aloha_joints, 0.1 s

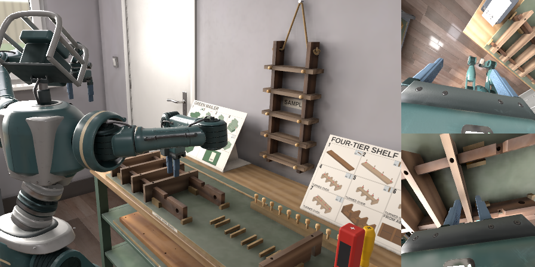R joints 97 60 -99 122 -89 85 85, 384 -237 112, 1 -1 -100, -40 -91 0, 34. L joints 148 46 -124 98 -52 98 -138, 408 254 356, 0 0 -100, 0 -100 0, 110. Torso joints 350. Base. Camera -692 -939 643, 84 46 -28, 48 -88 0
[2.591, 0.806, -2.168, 1.708, -0.903, 1.702, -2.405, 1.00, 1.694, 1.053, -1.733, 2.127, -1.559, 1.492, 1.485, 0.31, 0.350, 0.000, 0.000, 0.000]

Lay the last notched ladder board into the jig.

[2.591, 0.806, -2.168, 1.708, -0.903, 1.702, -2.404, 1.00, 1.709, 1.178, -1.722, 2.170, -1.550, 1.522, 1.404, 0.31, 0.350, 0.000, 0.000, 0.000]
